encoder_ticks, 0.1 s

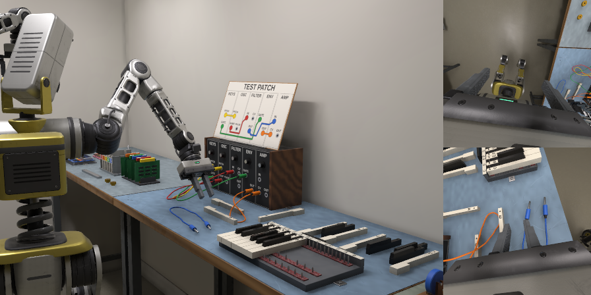R joints 137 25 107 129 -18 18 -68, -14 -529 93, -62 -15 -77, -22 97 -1, 28. L joints 154 2 -111 59 153 -110 57, 342 -3 464, 0 0 -100, 0 -100 0, 110. Torso joints 390. Base. Camera -1471 34 495, 91 -39 -16, -39 -92 0
3612,2332,3264,3520,1846,2255,1273,28,3795,2069,785,2724,3789,797,2695,110,390,0,0,2048

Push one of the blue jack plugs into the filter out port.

3605,2408,3249,3486,1888,2295,1313,28,3795,2069,785,2723,3789,797,2694,110,390,0,0,2048
